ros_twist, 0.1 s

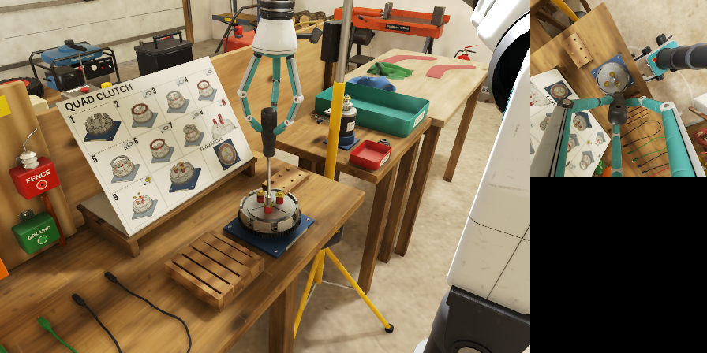R 436 -155 267, 1 4 -100, -46 89 3, 26, tips 0 -19 198, 11 13 198, -21 6 199. Base. Camera 59 414 591, 48 -69 -54, -82 -57 0

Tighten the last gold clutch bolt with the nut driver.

twist: {linear: {x: -0.001, y: 0.000, z: 0.022}, angular: {x: -0.02, y: 0.03, z: 0.31}}
gripper: {position: 0.034}
thumb: {thumb_x: 0.000, thumb_y: 0.010, thumb_z: -0.001}
index: {index_x: 0.000, index_y: 0.000, index_z: 0.000}
middle: {middle_x: -0.007, middle_y: 0.010, middle_z: 0.011}
cmd_vel: {linear: {x: 0.000, y: 0.000}, angular: {z: 0.00}}
